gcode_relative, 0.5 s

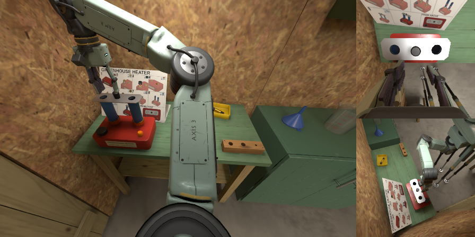R 659 319 1107, 0 0 -100, 2 -100 0, 53. Base. Head 5 43. Camera 239 7 1353, 73 6 -68, 9 -100 0

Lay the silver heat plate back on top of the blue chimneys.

G91 G1 X-76.0 Y-1.4 Z1.6 A0.1 B0.1 C0.0 S90.0
